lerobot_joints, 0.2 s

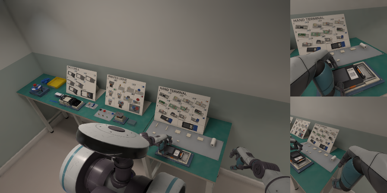R joints 40 98 -39 123 104 -19 5, 554 -377 175, 2 40 -92, 95 26 14, 29, tips 22 24 153, 22 92 155, 8 55 93. L joints 36 35 -36 130 20 -72 61, 564 35 46, 2 -42 -91, -100 -1 -2, 33, tips 23 -21 138, 25 -94 138, 9 -55 84. Torso joints 474. Base. Camera -170 -356 1259, 63 44 -64, 47 -87 -13
{"right_j1.pos": 40.2, "right_j2.pos": 97.9, "right_j3.pos": -39.1, "right_j4.pos": 122.9, "right_j5.pos": 104.5, "right_j6.pos": -19.0, "right_j7.pos": 4.8, "right_grip.pos": 24, "right_thumb_x.pos": 21.8, "right_thumb_y.pos": 24.0, "right_thumb_z.pos": 153.3, "right_index_x.pos": 22.4, "right_index_y.pos": 91.6, "right_index_z.pos": 155.2, "right_middle_x.pos": 8.1, "right_middle_y.pos": 54.7, "right_middle_z.pos": 92.8, "left_j1.pos": 35.6, "left_j2.pos": 34.7, "left_j3.pos": -35.9, "left_j4.pos": 129.8, "left_j5.pos": 20.3, "left_j6.pos": -72.2, "left_j7.pos": 61.3, "left_grip.pos": 28, "left_thumb_x.pos": 23.3, "left_thumb_y.pos": -20.9, "left_thumb_z.pos": 137.5, "left_index_x.pos": 24.5, "left_index_y.pos": -94.3, "left_index_z.pos": 138.5, "left_middle_x.pos": 8.8, "left_middle_y.pos": -54.6, "left_middle_z.pos": 83.6, "t1.pos": 474.4, "forward.pos": 0.0, "left.pos": 0.0, "turn_left.pos": 0.0}

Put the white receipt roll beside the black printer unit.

{"right_j1.pos": 40.2, "right_j2.pos": 97.9, "right_j3.pos": -39.1, "right_j4.pos": 122.9, "right_j5.pos": 104.5, "right_j6.pos": -19.0, "right_j7.pos": 4.8, "right_grip.pos": 24, "right_thumb_x.pos": 21.7, "right_thumb_y.pos": 24.2, "right_thumb_z.pos": 153.3, "right_index_x.pos": 22.3, "right_index_y.pos": 91.4, "right_index_z.pos": 155.1, "right_middle_x.pos": 8.0, "right_middle_y.pos": 54.8, "right_middle_z.pos": 93.0, "left_j1.pos": 37.3, "left_j2.pos": 34.4, "left_j3.pos": -35.3, "left_j4.pos": 131.6, "left_j5.pos": 21.7, "left_j6.pos": -75.4, "left_j7.pos": 61.6, "left_grip.pos": 28, "left_thumb_x.pos": 23.3, "left_thumb_y.pos": -20.8, "left_thumb_z.pos": 137.5, "left_index_x.pos": 23.5, "left_index_y.pos": -95.3, "left_index_z.pos": 139.5, "left_middle_x.pos": 8.8, "left_middle_y.pos": -54.6, "left_middle_z.pos": 90.7, "t1.pos": 474.5, "forward.pos": -0.1, "left.pos": 0.1, "turn_left.pos": 0.0}
